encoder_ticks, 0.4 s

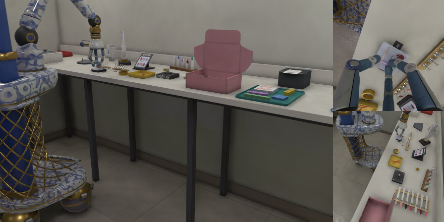R joints 31 23 -4 118 3 40 -13, 386 -225 848, -1 0 -100, 91 -41 -1, 15, tips 0 -29 147, 7 5 146, -8 5 147. Torso joints 469. Base. Camera -1387 -1100 1153, 92 23 -30, 24 -97 -1
2400,2309,1998,3386,2078,2503,1905,15,0,-29,147,7,5,146,-8,5,147,469,0,0,2048

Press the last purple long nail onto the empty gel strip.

2404,2306,2000,3400,2082,2490,1897,12,0,-28,147,5,4,146,-7,4,147,469,0,0,2048
